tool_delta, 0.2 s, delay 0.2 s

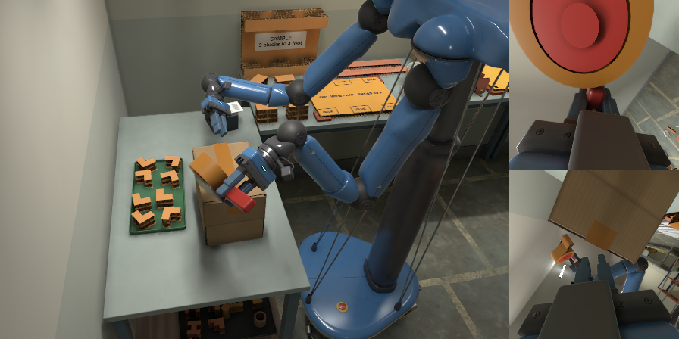R -89 827 1130, 20 25 -95, 73 61 31, 16. L -46 706 703, -70 40 -59, 54 84 -7, 26. Base. Camera 1048, 2 66 75, 100 -3 0

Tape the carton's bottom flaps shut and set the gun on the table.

R511510501495509468484 L521544520474496476474 B500500500
